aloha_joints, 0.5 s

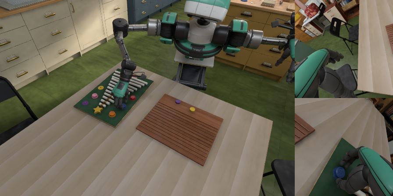R joints 116 75 -111 108 57 -56 60, 586 -351 36, 0 1 -100, 97 -23 0, 34, tips 14 22 124, 24 71 125, 6 71 125, -10 42 58, -22 41 52. L joints 116 86 -58 119 86 -99 40, 454 366 318, 0 0 -100, -98 -18 0, 96, tips 15 12 123, 21 -106 124, 4 -106 125, -13 -107 122, -28 -104 102. Torso joints 128. Base. Camera 1214 -52 760, -69 -17 -70, -26 97 2
[2.032, 1.503, -1.010, 2.071, 1.495, -1.725, 0.699, 1.00, 0.015, 0.012, 0.123, 0.021, -0.106, 0.124, 0.004, -0.106, 0.125, -0.013, -0.107, 0.122, -0.028, -0.104, 0.102, 2.033, 1.301, -1.930, 1.891, 1.001, -0.974, 1.043, 0.35, 0.014, 0.022, 0.124, 0.024, 0.071, 0.125, 0.006, 0.071, 0.125, -0.010, 0.042, 0.058, -0.022, 0.041, 0.052, 0.128, 0.000, 0.000, 0.000]

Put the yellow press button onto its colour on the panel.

[2.031, 1.504, -1.011, 2.071, 1.495, -1.724, 0.698, 1.00, 0.015, 0.012, 0.123, 0.021, -0.106, 0.124, 0.004, -0.106, 0.125, -0.013, -0.107, 0.122, -0.028, -0.104, 0.102, 2.065, 1.256, -1.856, 2.017, 1.028, -1.101, 1.088, 0.40, 0.015, 0.020, 0.124, 0.024, 0.073, 0.125, 0.007, 0.074, 0.126, -0.010, 0.041, 0.065, -0.022, 0.040, 0.058, 0.128, 0.000, 0.000, 0.000]
